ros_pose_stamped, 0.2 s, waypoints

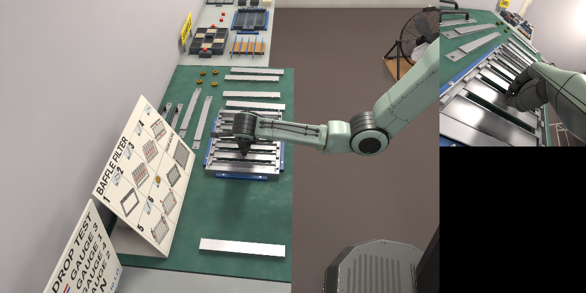R 648 -76 27, 1 -5 -100, 10 -99 5, 0, tips 19 48 149, 31 65 150, 9 65 150, -13 52 67. Base. Camera 406 908 976, 24 -70 -67, -96 -27 -6
pose: {position: {x: 0.6480, y: -0.0760, z: 0.0267}, orientation: {x: 0.998, y: 0.051, z: 0.005, w: 0.025}}
gripper: {position: 0.0000}
thumb: {thumb_x: 0.0192, thumb_y: 0.0476, thumb_z: 0.1488}
index: {index_x: 0.0307, index_y: 0.0653, index_z: 0.1500}
middle: {middle_x: 0.0085, middle_y: 0.0653, middle_z: 0.1496}
ring: {ring_x: -0.0134, ring_y: 0.0521, ring_z: 0.0670}
base: {forward: 0.0000, left: 0.0000, turn_left: 0.000}

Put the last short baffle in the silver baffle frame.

pose: {position: {x: 0.6472, y: -0.0746, z: 0.0246}, orientation: {x: 0.998, y: 0.051, z: 0.004, w: 0.024}}
gripper: {position: 0.0001}
thumb: {thumb_x: 0.0193, thumb_y: 0.0477, thumb_z: 0.1483}
index: {index_x: 0.0306, index_y: 0.0660, index_z: 0.1498}
middle: {middle_x: 0.0085, middle_y: 0.0665, middle_z: 0.1496}
ring: {ring_x: -0.0134, ring_y: 0.0522, ring_z: 0.0671}
